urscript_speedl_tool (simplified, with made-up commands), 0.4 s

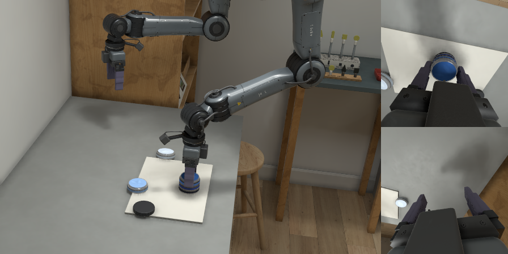R -218 823 1930, 0 100 0, -39 0 92, 94. L 64 956 1523, 0 100 0, -12 0 -99, 63. Base. Camera 1009, 3 46 89, 100 -7 0

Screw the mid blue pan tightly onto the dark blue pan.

right: speedl(in_tool([0.000, 0.000, 0.000, 0.00, 0.00, 0.00]), a=5)
right: rq_move(0)
left: speedl(in_tool([-0.001, 0.000, 0.005, -0.01, 0.00, 0.39]), a=5)
left: rq_move(113)
set_base([0.000, 0.000, 0.000])
